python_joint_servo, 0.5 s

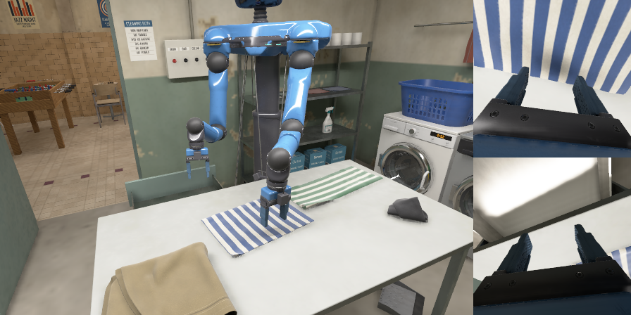R joints -7 5 114 4 -107 -23, 485 -151 922, 20 9 -98, -51 86 -3, 72. L joints 4 40 58 3 -95 50, 670 245 902, 5 -4 -100, -80 60 -6, 74. Torso joints 712. Base. Camera 1454 434 1476, -85 -35 -39, -37 93 -3
right.servo_j([-0.124, 0.088, 1.990, 0.066, -1.871, -0.393])
right.gripper.move(0.072)
left.servo_j([0.066, 0.695, 1.004, 0.044, -1.652, 0.867])
left.gripper.move(0.074)
torso.move(0.712)
base.move(0.000, 0.000, 0.000)

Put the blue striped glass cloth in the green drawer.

right.servo_j([-0.339, 0.277, 1.742, -0.011, -1.901, -0.384])
right.gripper.move(0.076)
left.servo_j([0.062, 0.749, 0.877, 0.026, -1.599, 0.868])
left.gripper.move(0.076)
